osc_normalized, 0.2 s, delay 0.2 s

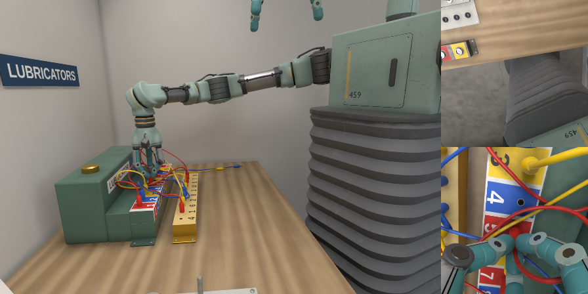R 616 -352 123, 0 1 -100, 76 -65 0, 3, tips 0 -9 147, 9 5 146, -8 5 147. L 383 -22 518, 0 0 -100, 0 -100 0, 142, tips 0 82 147, 71 -41 147, -71 -41 147. Base. Camera 713 440 384, -39 -89 -23, -91 40 -3

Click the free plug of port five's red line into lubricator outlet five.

[0.000, 0.000, 0.000, 0.000, 0.000, 0.000, 1.00, 0.000, -0.031, 0.005, 0.029, 0.018, 0.010, -0.030, 0.013, 0.014, 0.000, 0.000, 0.000, 0.000, 0.000, 0.000, -1.00, 0.000, 0.000, 0.000, 0.000, 0.000, 0.000, 0.000, 0.000, 0.000, 0.000, 0.000, 0.000]
